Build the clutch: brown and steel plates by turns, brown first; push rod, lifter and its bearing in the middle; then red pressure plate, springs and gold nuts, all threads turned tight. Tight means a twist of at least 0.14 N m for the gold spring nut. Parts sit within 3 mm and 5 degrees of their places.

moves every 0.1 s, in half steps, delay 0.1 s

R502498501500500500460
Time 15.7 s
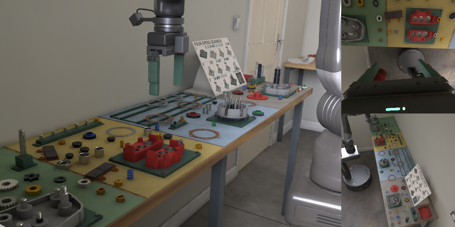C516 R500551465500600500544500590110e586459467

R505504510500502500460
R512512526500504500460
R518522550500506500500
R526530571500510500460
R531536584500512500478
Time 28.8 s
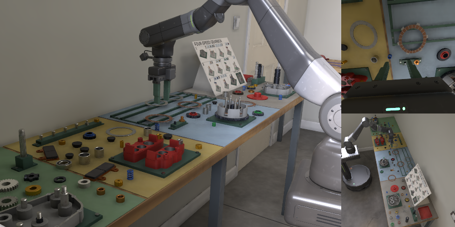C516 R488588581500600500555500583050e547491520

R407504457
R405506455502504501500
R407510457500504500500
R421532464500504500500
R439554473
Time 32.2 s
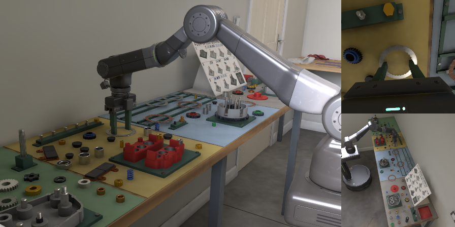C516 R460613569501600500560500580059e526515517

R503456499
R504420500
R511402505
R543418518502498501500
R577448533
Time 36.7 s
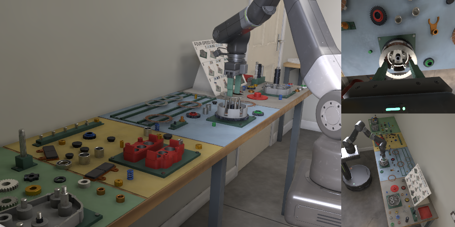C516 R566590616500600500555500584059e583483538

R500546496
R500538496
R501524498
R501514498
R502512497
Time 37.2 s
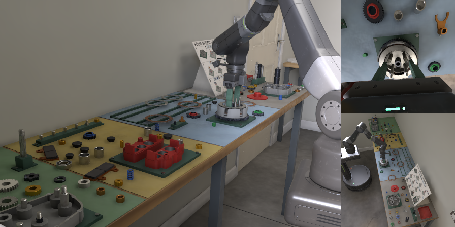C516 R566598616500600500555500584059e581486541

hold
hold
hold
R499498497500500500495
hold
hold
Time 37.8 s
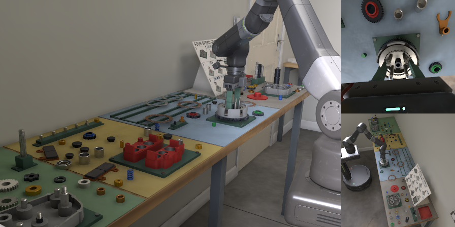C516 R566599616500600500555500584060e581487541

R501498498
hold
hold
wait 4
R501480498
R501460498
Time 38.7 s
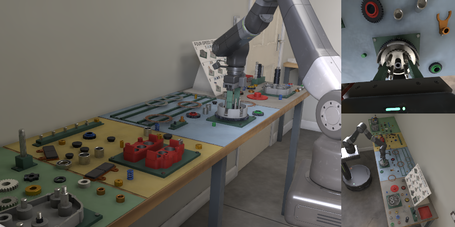C516 R566597616500600500555500584054e581486541

R502434497
R500416496
R499406497
R501410498
R501428498
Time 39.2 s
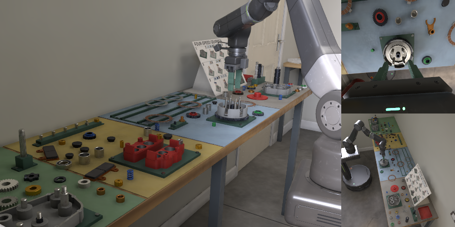C516 R566576616500600500555500584054e585479533

R501452498
R499476497
hold
hold
hold
R502498497 B500498500
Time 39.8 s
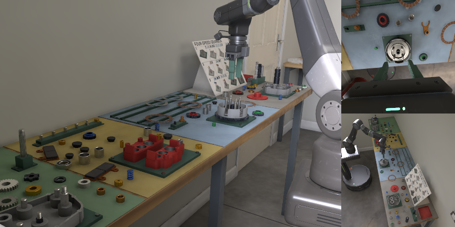C516 R566570616500600500555500584054e585477532

B501493499
B502485498
B504477497
B505469496
B506462495
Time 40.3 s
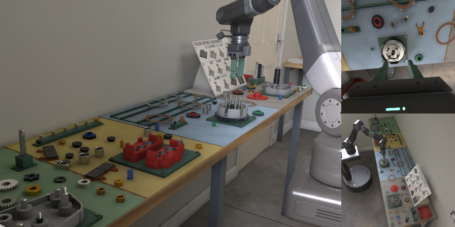C516 R570570625500600500555500583054e589477541

B507456495
B508450494
B508445493
B509440492
R501498498 B510437492
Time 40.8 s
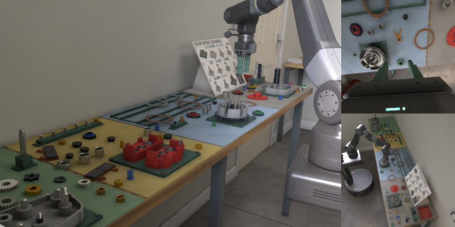C516 R584570657500600500558500582054e600477569

B510434492
B510432492
B510431491
B510431491
B511431492
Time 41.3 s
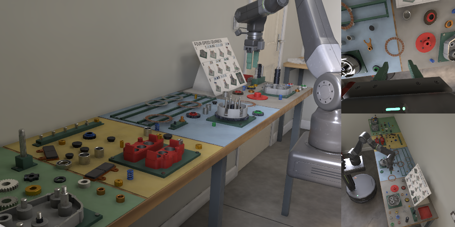C516 R601570691500600500560500580054e615477606

B511433492
B510435492
B509439492
B508443493
B508449493
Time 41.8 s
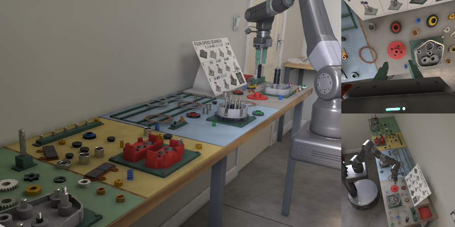C516 R618570725500600500562500578054e630477640

B507454494
B506460495
B505467496
B504475497
B503482498
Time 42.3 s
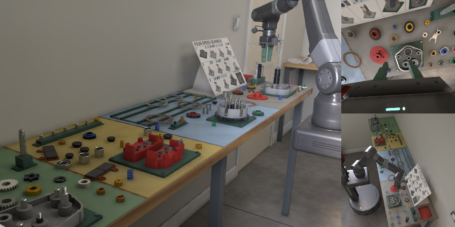C516 R629570745500600500564500577054e639477659

B502490499
hold
hold
hold
hold
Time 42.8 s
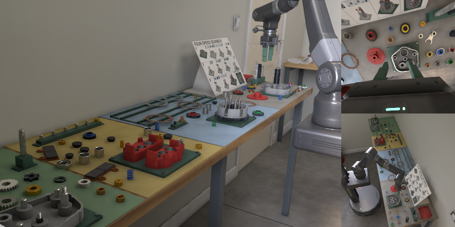C516 R630570747500600500564500577054e640477662

hold
hold
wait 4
R485502483500498500497
R466506468
R445510453500496500500
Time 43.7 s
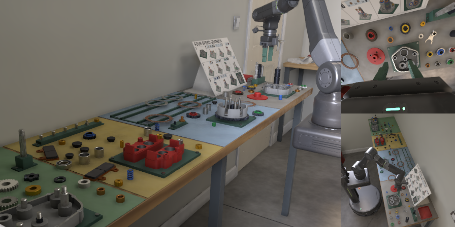C516 R628571746500600500563500577054e639476660

R429516440500494500500
R420520432500492500500
R417520430502492501500
R418520431500492500500
R418520431499494502500
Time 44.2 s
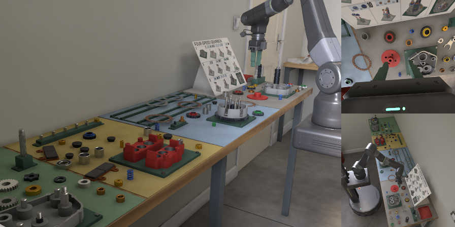C516 R607576729501600500558499581051e630472650

R418520431499494502500
R418520428500492500500
R418520428500492500500
R418520431499492502500
R418520431499492502500
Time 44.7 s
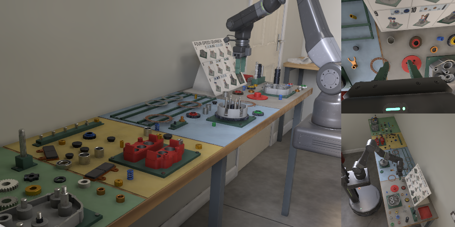C516 R585582710501600500553499585051e621472642

R418520431500494500500
R418518431500494500500
R418520431501492503500
R417520433501492503500
R420520432500492500500
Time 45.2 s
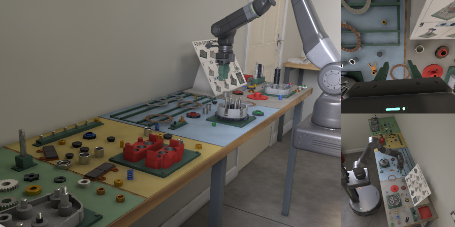C516 R562588691500600501547499588051e610474635

R420520432500494500500
R417520433499494502500
R417520433499492502500
R419520434499492502500
R422522433499492502500
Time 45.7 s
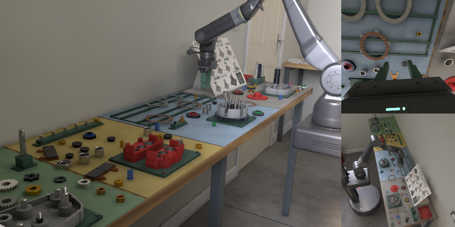C516 R537594671500600500540500592051e597480627

R427526439500494500500
R451532459500496500500
R478534479
R497522493
hold
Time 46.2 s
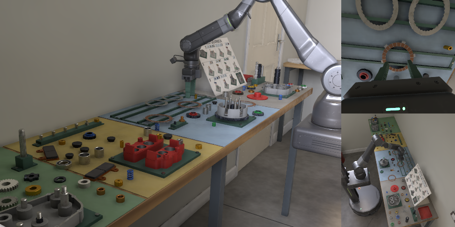C516 R525602661501600500537499593051e588486623

hold
R502498501
hold
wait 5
R503500502
hold
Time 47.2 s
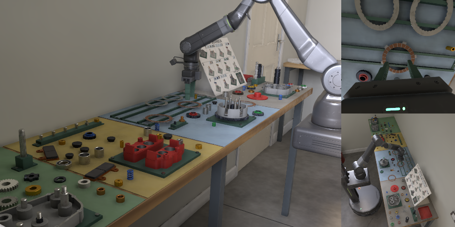C516 R525603662500600500537500593051e588486624

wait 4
R503498499
hold
hold
R501514498
R500530500
R502536501499502502500
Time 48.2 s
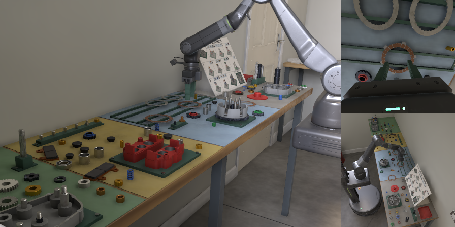C516 R526605662501600500537500593051e586488624

R502530501499502502518
R503516499
R501504498500498500500
hold
hold
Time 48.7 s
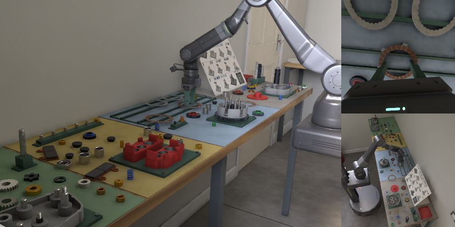C516 R525610662500600500537500593064e584490625

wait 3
R503480499
R504460498
R514440485502502501500
R528430471500506500500
R542432453500510500500
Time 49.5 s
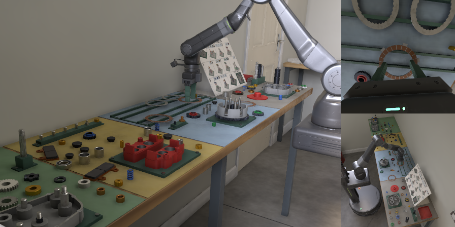C516 R527601660500600500538500592064e591482621

R552444441500512500500
R559452434500512500500
R562458430500514500500
R563466429500514500500
R565476428498514499500
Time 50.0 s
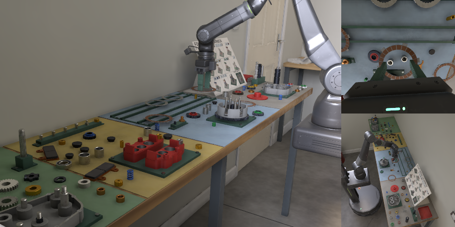C516 R544586641499600501550500587064e609468610

R566488426498514499500
R566498423498514499500
R565502425500514500500
R562502430500514500500
R549502446498512499500
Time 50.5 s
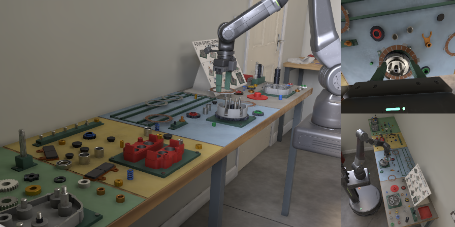C516 R562585621499600501561500579064e625461601

R534502465498508499500
R515500484
hold
hold
hold
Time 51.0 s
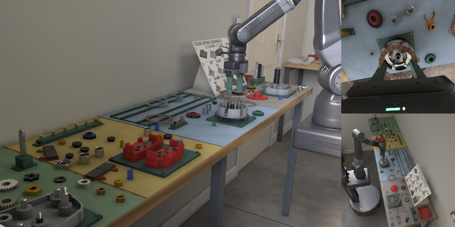C516 R566586616500600500564500577064e628460600

hold
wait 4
R502512501
R502528501500502500500
R503542499
R501546498
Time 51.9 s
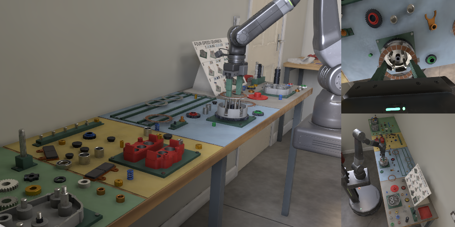C516 R566591616500600500565500576064e623462600

R500538500
R502526501
R502516501
R502512501
hold
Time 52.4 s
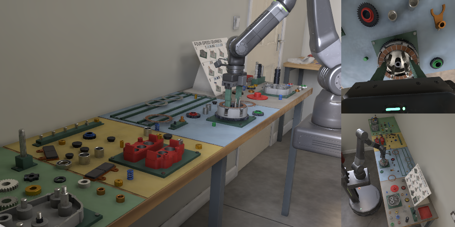C516 R566598616500600500565500576064e617464600

R503502499
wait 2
R502498501500500500495
hold
R502498501500500500495
hold
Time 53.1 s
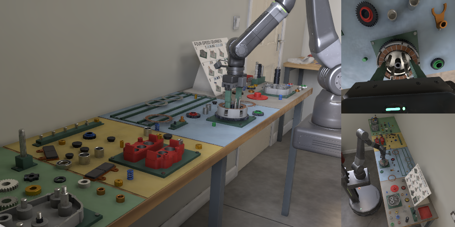C516 R566599616500600500565500576060e616464600

hold
hold
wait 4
R500482500
R500462500
R494438506
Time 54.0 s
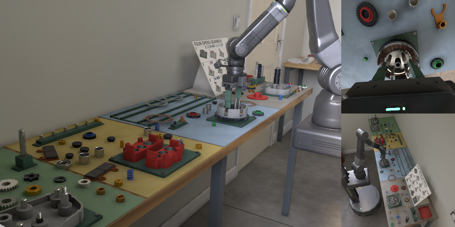C516 R565596616500600500565500576059e620463600

R480426516500498500491
R453452532
R428486549500496500500
R415506557500496500500
R415510557500496500500
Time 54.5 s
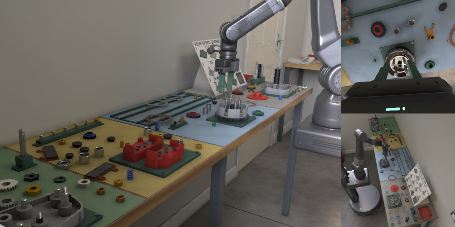C516 R553585624500600500563500578050e616465604

R417510556502496501500
R417512556502496501500
R417514556500496500500
R418516554499496502500
R419516555501496503500
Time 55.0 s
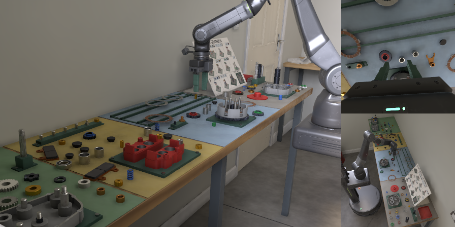C516 R529589639501600500560500580050e596477612

R419516555502496501500
R419516555502496501500
R418516557501496503500
R418516557499496502500
R418516554500496500500
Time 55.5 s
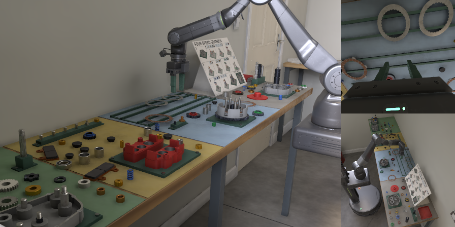C516 R506594654500600500557500582050e579494620

R422520552502496501500
R429522547501496503500
R453528532
R480530516
R495518504
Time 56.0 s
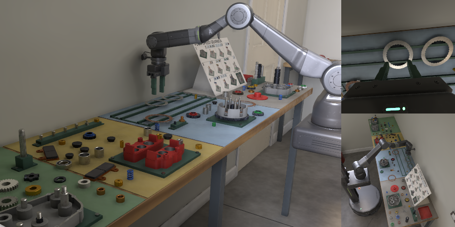C516 R489601666500600500554500584050e567514626

hold
R503500499
hold
hold
hold
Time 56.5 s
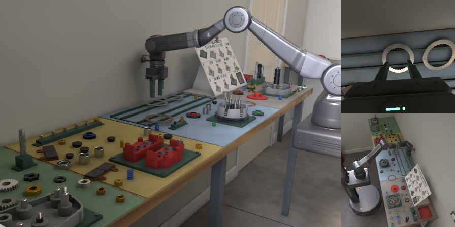C516 R488603666500600500554500584050e567514627

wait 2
R502514501501500498500
R502530501
R503536499
R503530499500502500515
R503518499500500500500
hold
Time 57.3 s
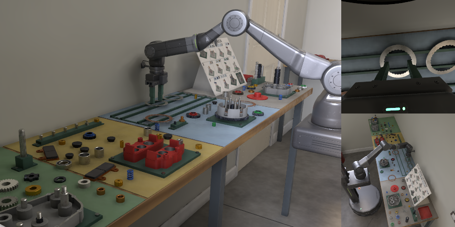C516 R488611666501600500555499584056e565518627

hold
hold
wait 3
R503478499
R507458497
R526440486
